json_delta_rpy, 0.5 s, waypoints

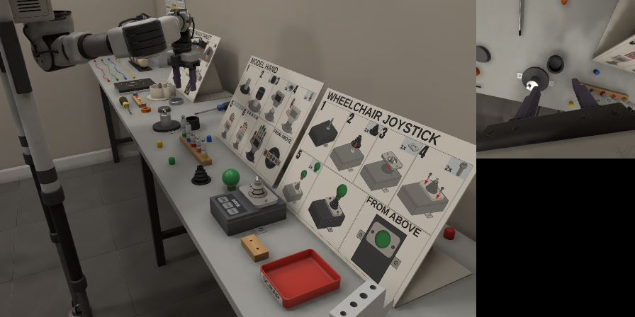R 630 -46 163, 0 1 -100, 32 -95 -1, 62. Base. Camera 2 -1310 541, 50 75 -43, 82 -57 -4

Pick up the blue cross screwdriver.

{"arm": {"position": {"x": 0.1, "y": -0.1, "z": -0.1}}, "base": {"forward": 6.6, "left": 22.6, "turn_left": 0.0}}
